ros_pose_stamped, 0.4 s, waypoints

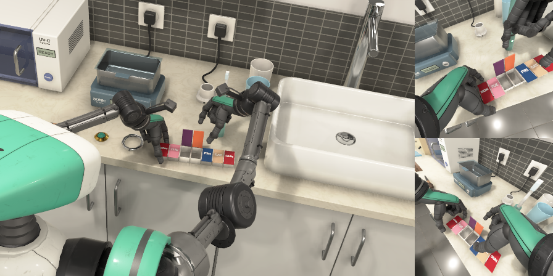R 692 -212 94, -22 38 -90, 88 47 -2, 44, tips 15 7 125, 15 87 126, 6 44 74, -10 40 66, -22 39 59. L 661 -107 21, -12 -36 -93, -99 -5 15, 51, tips 15 -2 125, 15 -91 125, 6 -44 75, -10 -40 66, -22 -39 59. Camera -508 -356 1116, 75 9 -66, 19 -98 9
right_pose: {position: {x: 0.6921, y: -0.2124, z: 0.0942}, orientation: {x: -0.505, y: -0.833, z: -0.107, w: 0.200}}
right_gripper: {position: 0.0436}
right_thumb: {thumb_x: 0.0153, thumb_y: 0.0066, thumb_z: 0.1248}
right_index: {index_x: 0.0153, index_y: 0.0869, index_z: 0.1255}
right_middle: {middle_x: 0.0061, middle_y: 0.0436, middle_z: 0.0744}
right_ring: {ring_x: -0.0101, ring_y: 0.0403, ring_z: 0.0658}
right_little: {little_x: -0.0217, little_y: 0.0391, little_z: 0.0595}
left_pose: {position: {x: 0.6605, y: -0.1067, z: 0.0207}, orientation: {x: 0.721, y: -0.665, z: 0.078, w: 0.177}}
left_gripper: {position: 0.0509}
left_thumb: {thumb_x: 0.0152, thumb_y: -0.0016, thumb_z: 0.1249}
left_index: {index_x: 0.0150, index_y: -0.0914, index_z: 0.1252}
left_middle: {middle_x: 0.0061, middle_y: -0.0436, middle_z: 0.0747}
left_ring: {ring_x: -0.0101, ring_y: -0.0403, ring_z: 0.0658}
left_little: {little_x: -0.0217, little_y: -0.0394, little_z: 0.0594}

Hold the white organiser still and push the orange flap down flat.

right_pose: {position: {x: 0.6932, y: -0.2129, z: 0.0808}, orientation: {x: -0.505, y: -0.833, z: -0.107, w: 0.200}}
right_gripper: {position: 0.0433}
right_index: {index_x: 0.0156, index_y: 0.0869, index_z: 0.1257}
right_middle: {middle_x: 0.0061, middle_y: 0.0436, middle_z: 0.0747}
right_ring: {ring_x: -0.0102, ring_y: 0.0404, ring_z: 0.0655}
right_little: {little_x: -0.0214, little_y: 0.0391, little_z: 0.0596}
left_pose: {position: {x: 0.6596, y: -0.1066, z: 0.0226}, orientation: {x: 0.721, y: -0.665, z: 0.073, w: 0.181}}
left_gripper: {position: 0.0342}
left_thumb: {thumb_x: 0.0153, thumb_y: -0.0126, thumb_z: 0.1248}
left_index: {index_x: 0.0151, index_y: -0.0779, index_z: 0.1256}
left_middle: {middle_x: 0.0061, middle_y: -0.0436, middle_z: 0.0748}
left_ring: {ring_x: -0.0102, ring_y: -0.0403, ring_z: 0.0656}
left_little: {little_x: -0.0214, little_y: -0.0395, little_z: 0.0593}
